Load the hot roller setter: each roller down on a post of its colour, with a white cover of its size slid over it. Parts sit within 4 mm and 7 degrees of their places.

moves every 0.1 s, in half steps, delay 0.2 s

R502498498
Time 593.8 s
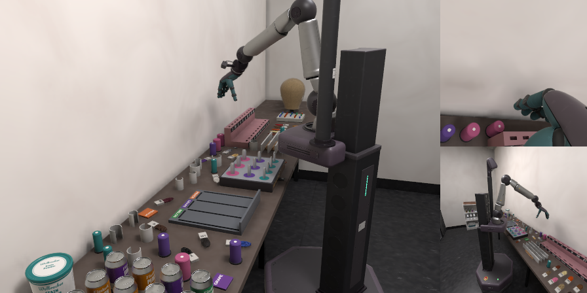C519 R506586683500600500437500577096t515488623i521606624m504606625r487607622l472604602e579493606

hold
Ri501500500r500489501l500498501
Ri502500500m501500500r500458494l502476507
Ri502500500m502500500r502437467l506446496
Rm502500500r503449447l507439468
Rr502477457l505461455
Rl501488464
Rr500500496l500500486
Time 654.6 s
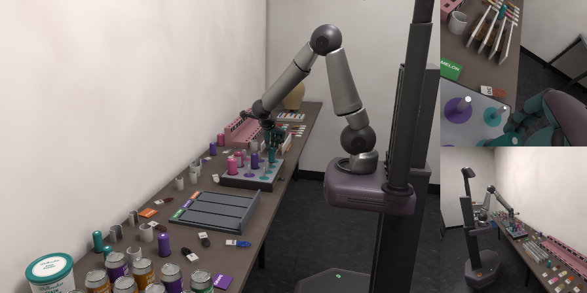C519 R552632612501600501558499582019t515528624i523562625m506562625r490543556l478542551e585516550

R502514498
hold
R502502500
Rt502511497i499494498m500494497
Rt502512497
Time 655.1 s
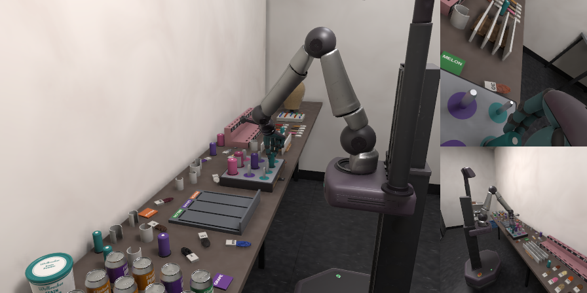C519 R552637612501600501558499582019t515528624i523562625m506562625r490543556l478542551e582518551

Rt501510498i499495499m500495498
R502500498t500503500i500499500m500499500
R502498498t500499500i500501500m500501500
Rt500497500i500504500m500504500
R502494498t500495500i500505500m500505500
R502474498t500493500i500509500m500509500r500498503l501498502
R502454498500498500500t500497500i500507500r500499503l501498505
R500438500500486500500i500504500m500504500r500498507l500499504
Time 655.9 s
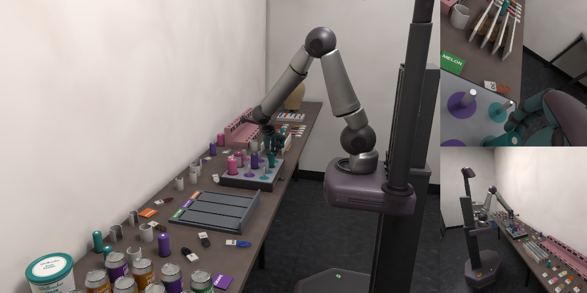C519 R552637612501600501558499582027t515524624i523566625m507566625r490543556l478542551e582518551

R500434500500472500500t500496500i500505500m500505500l500499503
R494434499500458500500t500495500i500506500m500505500r500500504l500500502
R490434498500450500500r500500502
R484436497500448502500r500500502l500500502
R478438495500446502500
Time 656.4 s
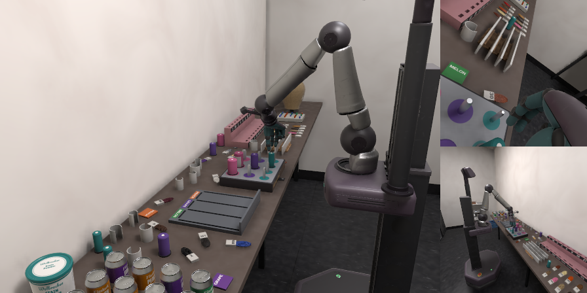C519 R551625612501600501545499589043t515518624i523576625m507576625r490541564l478539557e592514548

R472442496500446502500l500500502
R464444494502446500500r500500501l501500501
R458450495502446500500l501500501
R453454492500446500500
R448460493500446500500
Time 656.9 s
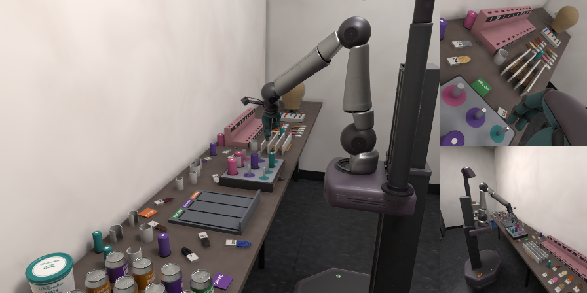C519 R546614611500600501510499599046t515517624i523577625m507577625r490541566l478539559e606511544

R444464492500446500500
R442472492500446502500
R439474491500446502500
R439480491500446502500
R437482490500446500500
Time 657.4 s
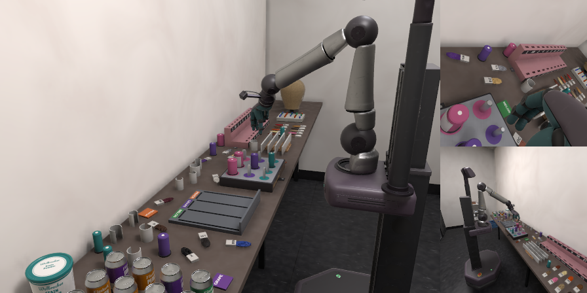C519 R535607609500600501474499597046t515517624i523577625m507577625r490541566l479539559e611510543

R437486490500446500500
R437490490500446500500
R437492490500446502500
R435496490502446502500
R435498490502446502500
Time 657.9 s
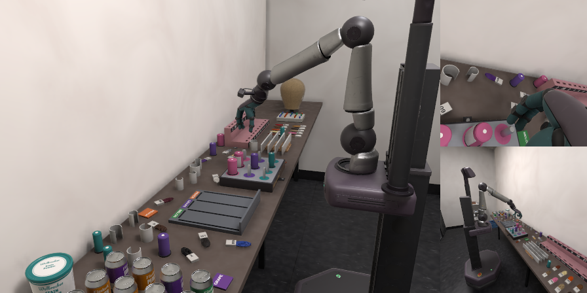C519 R523604607500600501442500581046t515517624i523577625m507577625r490541566l479539559e608511544

R435502490502446502500
R437506490500446500500
R437508490500444500500
R437510490500444500500
R437514490500444502500
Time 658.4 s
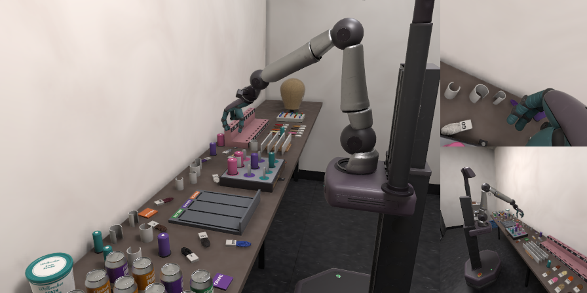C519 R510604605499600501417499555046t515517624i523577625m507577625r490541566l479539559e602512549

R437516490500446502500
R439520491500446502500
R439522489500446502500
R441524489500446502500
R443526490500446500500
